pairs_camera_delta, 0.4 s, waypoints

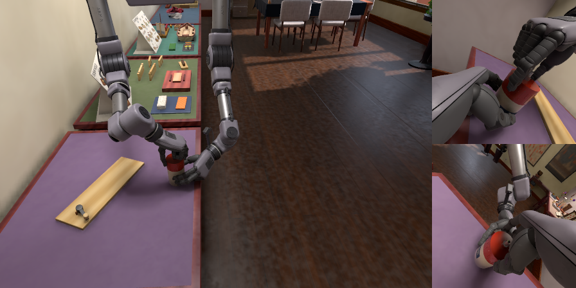R -143 57 971, 0 82 58, 95 -18 26, 36, tips 11 10 124, 23 80 126, 5 43 65, -12 42 57, -27 38 53. L -140 104 1009, -92 35 17, -6 -57 82, 54, tips 15 -14 124, 24 -84 126, 5 -84 126, -12 -43 56, -28 -40 51. Base. Camera 706, -1 -82 -58

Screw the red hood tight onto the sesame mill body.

R: position x=+0 y=+1 z=-1 rotation rx=-0.1 ry=+10.6 rz=+7.2 grip=-15 thumb thumb_x=+10 thumb_y=+35 thumb_z=-7 index index_x=-3 index_y=-34 index_z=-10 middle middle_x=+0 middle_y=+0 middle_z=-2 ring ring_x=+0 ring_y=+1 ring_z=-1 little little_x=+0 little_y=+1 little_z=-1 | L: position x=-1 y=+0 z=+0 rotation rx=-0.1 ry=-0.3 rz=-0.2 grip=-15 thumb thumb_x=+5 thumb_y=-44 thumb_z=-16 index index_x=-1 index_y=+25 index_z=-4 middle middle_x=-1 middle_y=+25 middle_z=-7 ring ring_x=+0 ring_y=+0 ring_z=+0 little little_x=+0 little_y=+1 little_z=+1 | base forward=+0 left=+0 turn_left=+0.0
